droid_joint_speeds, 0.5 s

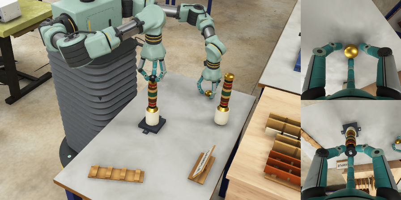R joints 104 25 -82 95 -122 128 146, 489 -92 251, 0 0 -100, 50 87 0, 27, tips 0 -22 146, 19 10 146, -19 10 146. L joints 85 39 -96 83 -122 95 95, 561 256 16, 0 0 -100, 18 98 0, 50, tips 0 33 146, 29 -17 147, -28 -16 147. Torso joints 294. Base. Camera 1112 -852 888, -51 61 -61, 76 65 1

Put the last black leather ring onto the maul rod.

[0.00, 0.00, 0.00, 0.00, 0.00, 0.00, 0.01, 0.91, 0.000, -0.012, 0.006, 0.021, 0.010, 0.010, -0.018, 0.011, 0.010, 0.00, 0.00, 0.00, 0.00, 0.00, 0.00, 0.00, 0.72, 0.000, -0.008, 0.000, -0.010, 0.006, -0.002, 0.011, 0.006, 0.000, 0.000, 0.000, 0.000, 0.000]
